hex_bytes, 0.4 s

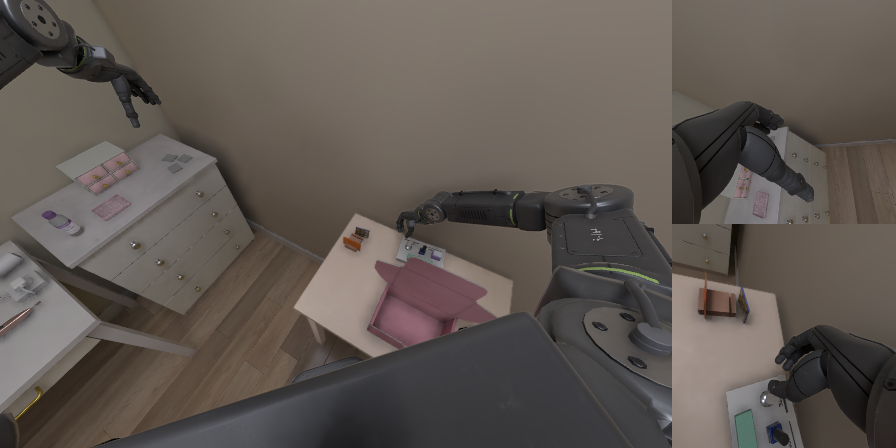R 246 673 448, 0 97 -24, -33 23 91, 22, tips 13 22 104, 20 56 105, 5 56 105, -8 34 55, -18 33 50. L -429 260 503, 0 100 0, 4 0 -100, 81, tips 13 10 103, 18 -89 104, 3 -90 105, -11 -90 102, -24 -88 86. Base. Head -15 54. Camera 1559, 0 81 59, 100 0 0

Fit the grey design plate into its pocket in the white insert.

A6C99D7C76DB804B46BAF8008008008008008008008008008008008008008008007FC8007FF800800800000800800800800800800800800800800800800800800800800800800800800
